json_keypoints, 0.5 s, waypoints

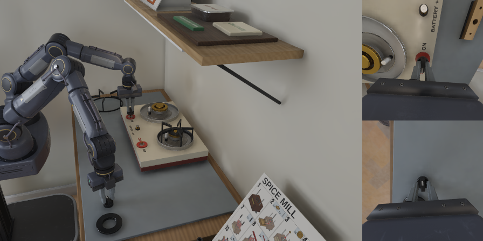R 387 -523 46, 0 0 -100, 96 29 0, 22. L 573 -20 127, 0 1 -100, -100 0 0, 11. Base. Camera 335 -1343 827, 31 81 -50, 94 -34 4
{"right": {"points": [387.1, -523.1, 166.0, 367.0, -529.1, 46.0, 407.2, -516.9, 46.0]}, "left": {"points": [573.2, -21.5, 246.8, 557.7, -20.2, 126.8, 588.3, -20.2, 126.8]}, "base": [0.0, 0.0, 0.000]}

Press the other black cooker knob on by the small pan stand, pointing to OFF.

{"right": {"points": [387.3, -523.2, 158.2, 377.7, -526.0, 38.2, 396.8, -520.2, 38.2]}, "left": {"points": [573.0, -22.2, 238.6, 562.8, -20.8, 118.6, 582.8, -20.8, 118.6]}}
